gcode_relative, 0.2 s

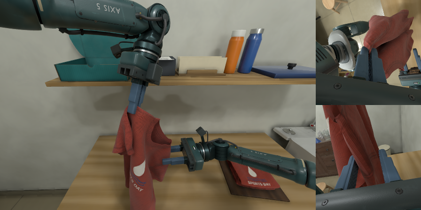R 416 -24 1078, -11 99 -3, 99 11 0, 36. L 383 61 1293, -37 24 -90, 75 -49 -44, 3. Base. Head 0 28. Camera 121 0 1443, 88 0 -47, 0 -100 0

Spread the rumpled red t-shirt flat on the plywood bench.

T1 G91 G1 X-1.4 Y1.0 Z1.0 A0.0 B0.0 C0.0 S25.1
T2 G91 G1 X0.0 Y0.0 Z0.0 A0.0 B0.0 C0.0 S5.7
